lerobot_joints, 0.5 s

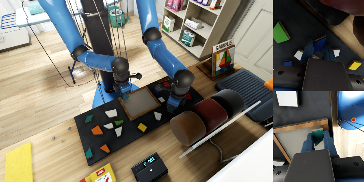R joints -24 5 106 0 -110 113, 428 -65 838, 0 0 -100, -100 -1 0, 25. L joints -10 33 65 0 -98 41, 620 116 845, 0 0 -100, 50 -86 0, 25. Torso joints 678. Base. Camera 836 -210 1449, -53 29 -80, 48 88 0
{"right_j1.pos": -23.6, "right_j2.pos": 4.9, "right_j3.pos": 105.7, "right_j4.pos": -0.2, "right_j5.pos": -110.4, "right_j6.pos": 113.0, "right_grip.pos": 27, "left_j1.pos": -10.4, "left_j2.pos": 33.3, "left_j3.pos": 65.0, "left_j4.pos": 0.1, "left_j5.pos": -98.4, "left_j6.pos": 40.5, "left_grip.pos": 27, "t1.pos": 678.3, "forward.pos": 0.0, "left.pos": 0.0, "turn_left.pos": 0.0}

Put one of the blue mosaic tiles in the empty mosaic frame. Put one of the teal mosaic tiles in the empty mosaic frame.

{"right_j1.pos": -23.7, "right_j2.pos": 4.4, "right_j3.pos": 104.0, "right_j4.pos": -0.2, "right_j5.pos": -108.3, "right_j6.pos": 113.6, "right_grip.pos": 21, "left_j1.pos": -10.4, "left_j2.pos": 33.2, "left_j3.pos": 65.1, "left_j4.pos": 0.2, "left_j5.pos": -98.5, "left_j6.pos": 40.5, "left_grip.pos": 21, "t1.pos": 678.3, "forward.pos": 0.1, "left.pos": -0.1, "turn_left.pos": 0.0}
